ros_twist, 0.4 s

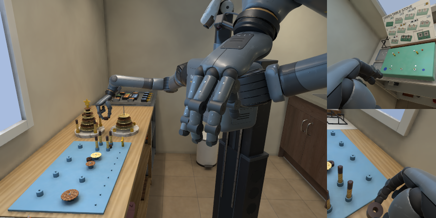R 420 -592 144, -6 32 -95, 100 9 -4, 12, tips 16 26 123, 25 64 124, 6 45 63, -13 42 57. L 393 441 476, 0 0 -100, -94 -34 0, 96, tips 17 13 122, 29 -106 123, 6 -107 125, -18 -107 121. Base. Camera 599 706 596, -38 -87 -30, -92 40 1

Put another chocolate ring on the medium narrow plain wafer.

right_twist: {linear: {x: -0.162, y: -0.130, z: 0.090}, angular: {x: -0.01, y: 0.00, z: -0.09}}
right_gripper: {position: 0.000}
right_thumb: {thumb_x: 0.000, thumb_y: 0.000, thumb_z: 0.000}
right_index: {index_x: 0.000, index_y: 0.000, index_z: 0.000}
right_middle: {middle_x: 0.000, middle_y: 0.000, middle_z: 0.000}
right_ring: {ring_x: 0.000, ring_y: 0.000, ring_z: 0.000}
left_twist: {linear: {x: 0.000, y: 0.000, z: 0.000}, angular: {x: 0.00, y: 0.00, z: 0.00}}
left_gripper: {position: 0.096}
left_thumb: {thumb_x: 0.000, thumb_y: 0.000, thumb_z: 0.000}
left_index: {index_x: 0.000, index_y: 0.000, index_z: 0.000}
left_middle: {middle_x: 0.000, middle_y: 0.000, middle_z: 0.000}
left_ring: {ring_x: 0.000, ring_y: 0.000, ring_z: 0.000}
cmd_vel: {linear: {x: 0.000, y: 0.000}, angular: {z: 0.000}}
